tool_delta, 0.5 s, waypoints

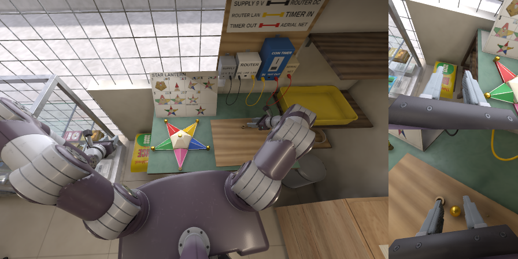R 370 827 533, -48 75 46, 69 0 72, 40. L -417 685 346, -5 62 78, 100 0 7, 40. Base. Camera 886, 0 86 50, 100 0 0

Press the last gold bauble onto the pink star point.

R496499504498499500497 L500500500 B500500500
